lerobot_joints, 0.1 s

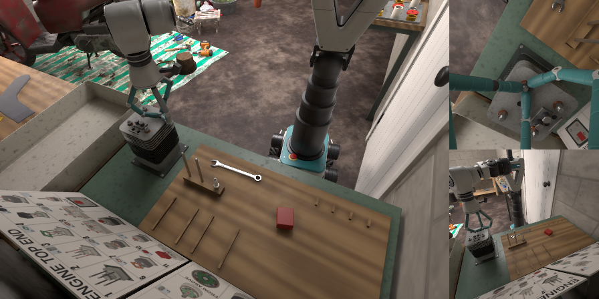R joints 62 81 -54 118 88 -96 42, 470 -459 145, 1 0 -100, 99 -11 1, 9, tips 0 -8 164, 13 5 168, -6 7 166. Torso joints 319. Base. Camera 905 -74 662, -57 -25 -78, -32 94 -7
{"j1.pos": 62.4, "j2.pos": 81.0, "j3.pos": -54.2, "j4.pos": 118.0, "j5.pos": 87.9, "j6.pos": -96.3, "j7.pos": 41.5, "grip.pos": 5, "thumb_x.pos": 0.0, "thumb_y.pos": -8.3, "thumb_z.pos": 164.0, "index_x.pos": 13.5, "index_y.pos": 4.6, "index_z.pos": 167.5, "middle_x.pos": -6.4, "middle_y.pos": 7.2, "middle_z.pos": 166.1, "t1.pos": 319.3, "forward.pos": 0.0, "left.pos": 0.0, "turn_left.pos": 0.0}

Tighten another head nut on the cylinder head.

{"j1.pos": 62.3, "j2.pos": 80.6, "j3.pos": -54.4, "j4.pos": 118.0, "j5.pos": 87.6, "j6.pos": -96.4, "j7.pos": 42.3, "grip.pos": 4, "thumb_x.pos": 0.0, "thumb_y.pos": 6.2, "thumb_z.pos": 155.8, "index_x.pos": -12.5, "index_y.pos": -3.4, "index_z.pos": 152.5, "middle_x.pos": 7.6, "middle_y.pos": -8.7, "middle_z.pos": 154.1, "t1.pos": 319.1, "forward.pos": 0.1, "left.pos": 0.0, "turn_left.pos": 0.0}
